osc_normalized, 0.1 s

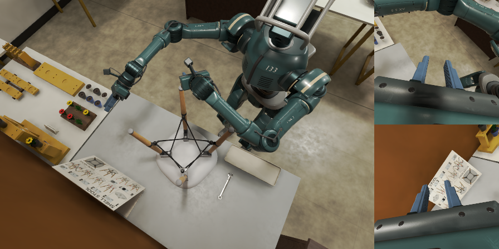R 771 -270 1219, 91 15 -40, -9 -84 -54, 33. L 405 -137 1294, -25 -77 -58, -94 34 -4, 33. Base. Camera 702 325 2003, -19 -36 -91, -81 59 -6

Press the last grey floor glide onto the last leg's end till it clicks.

done
